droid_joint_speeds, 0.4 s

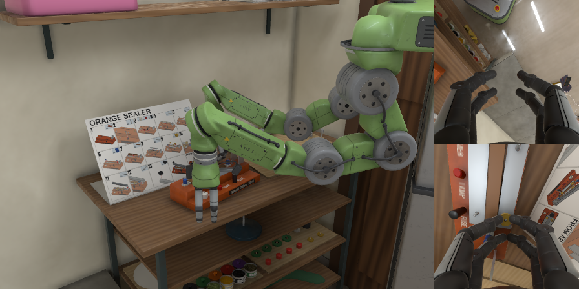R joints -15 29 18 69 114 155 139, 585 -65 88, 1 1 -100, 98 -18 1, 8, tips 18 -12 145, 18 12 146, -18 7 144, -18 -7 144. L joints 25 -27 92 53 107 163 17, 422 360 144, 0 0 -100, -43 90 0, 35, tips 18 25 147, 18 -25 147, -18 -25 147, -18 25 147. Torso joints 688. Base. Camera 31 1192 716, 37 -85 -38, -92 -39 -1

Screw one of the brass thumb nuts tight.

[-0.01, 0.01, -0.03, 0.03, -0.06, 0.07, 0.31, 1.00, -0.001, 0.006, -0.001, 0.000, -0.005, -0.003, 0.000, -0.005, -0.002, 0.000, 0.005, -0.004, 0.00, 0.00, 0.00, 0.00, 0.00, 0.00, 0.00, 0.72, 0.000, 0.000, 0.000, 0.000, 0.000, 0.000, 0.000, 0.000, 0.000, 0.000, 0.000, 0.000, 0.000, 0.000, 0.000, 0.000]
